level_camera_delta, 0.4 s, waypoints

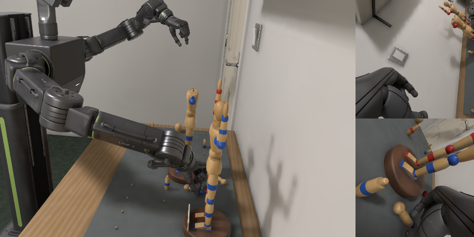R 91 515 730, 35 93 -14, 39 0 92, 11, tips 13 23 104, 13 55 105, 5 36 63, -8 33 56, -18 33 50. L 32 167 1243, 42 91 -5, -63 33 70, 17, tips 13 -19 104, 12 -60 105, 6 -37 62, -8 -33 55, -18 -33 50. Base. Camera 538, 2 38 93, 100 -6 0

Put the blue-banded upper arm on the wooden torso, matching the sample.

R500500500500500500494t500504500i500496500m500500500r501500499l500500499 L500500500500500500499t500499500i500500500m500500500l500500500 B500500500
